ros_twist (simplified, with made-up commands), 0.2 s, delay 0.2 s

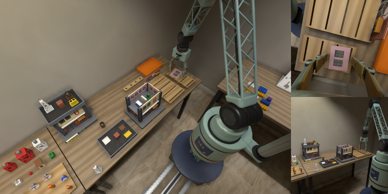R -132 -602 25, 0 0 -100, 30 -96 0, 108. Base. Camera 640 36 930, -33 -49 -80, -83 55 1

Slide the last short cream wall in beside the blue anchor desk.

twist: {linear: {x: 0.000, y: 0.000, z: 0.001}, angular: {x: 0.00, y: 0.00, z: 0.00}}
gripper: {position: 0.074}
cmd_vel: {linear: {x: 0.000, y: 0.000}, angular: {z: 0.00}}
